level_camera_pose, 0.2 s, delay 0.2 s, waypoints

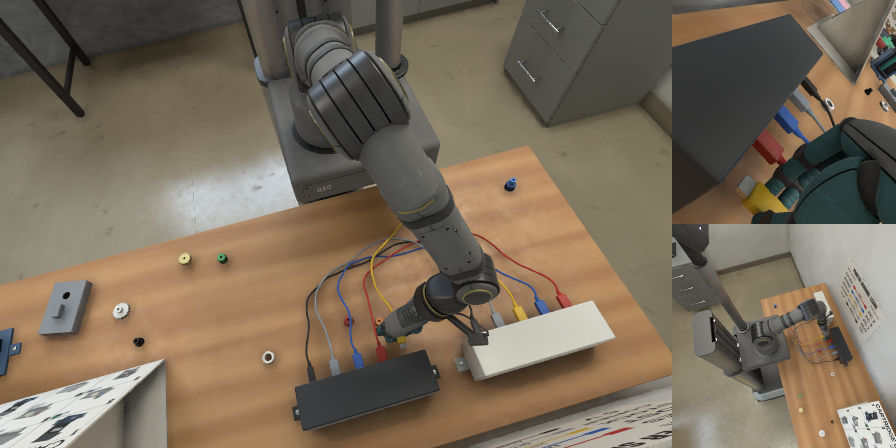R 59 720 159, 0 100 0, -97 0 -25, 12, tips 13 26 105, 17 50 106, 3 50 105. Base. Camera 769, -7 87 49, 100 8 0
R515680290500600500403500475012t500500500i500500500m500500500 B500500500

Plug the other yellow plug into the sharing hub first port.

R516680286500600500403500475000t502518494i500489496m500494497
